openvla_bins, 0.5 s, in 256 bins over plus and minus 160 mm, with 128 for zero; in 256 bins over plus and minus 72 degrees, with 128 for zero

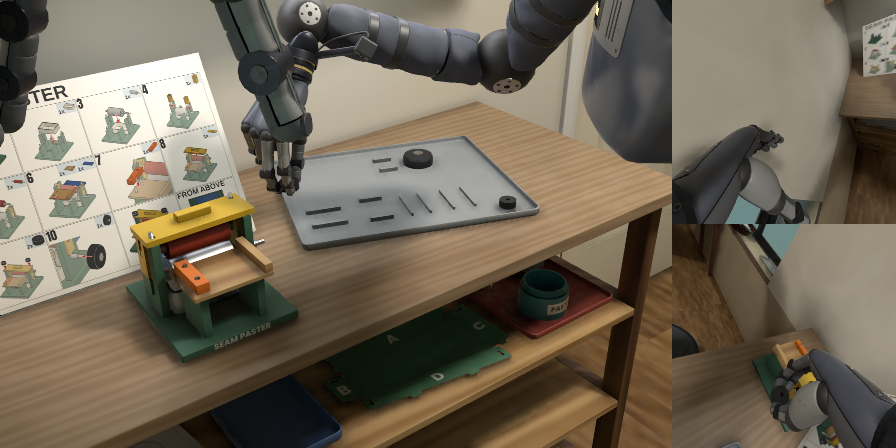R -65 -61 1082, 5 87 48, -40 46 -79, 20, tips 15 28 125, 24 63 125, 6 63 125, -10 43 56, -22 41 51. L -77 -44 303, 4 87 48, 99 2 -12, 96, tips 15 12 123, 21 -106 124, 4 -106 125, -13 -107 122, -28 -104 102. Base. Camera 619, -4 -87 -48

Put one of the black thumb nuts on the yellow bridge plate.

55 131 74 128 122 124 12 128 130 127 128 127 127 128 128 128 128 128 128 128 128 128 128 128 128 128 128 128 255 128 128 128 128 128 128 128 128 128 128 128 128 128 128 128 128 128 128
